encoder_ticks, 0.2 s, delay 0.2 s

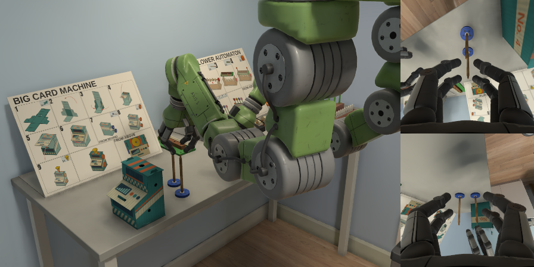R joints 12 2 36 74 85 -127 -114, 564 -136 904, 23 60 -77, -94 35 0, 59, tips 18 -38 147, 18 38 146, -18 38 147, -18 -38 147. L joints -19 4 58 57 44 -122 -54, 598 12 953, 31 -14 -94, 43 90 1, 22, tips 19 19 146, 18 -19 146, -18 -19 146, -18 19 147. Torso joints 707. Base. Camera -249 721 1426, 68 -64 -37, -69 -72 -3
2183,2072,2456,2894,3020,604,750,59,18,-38,147,18,38,146,-18,38,147,-18,-38,147,1834,2094,2704,2693,2549,661,1432,22,19,19,146,18,-19,146,-18,-19,146,-18,19,147,707,0,0,2048

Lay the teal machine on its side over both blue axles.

2183,2069,2462,2890,3019,606,748,60,18,-38,147,18,38,146,-18,38,147,-18,-38,147,1832,2028,2779,2730,2533,641,1744,62,19,42,146,18,-42,146,-18,-41,146,-18,41,147,707,0,0,2048
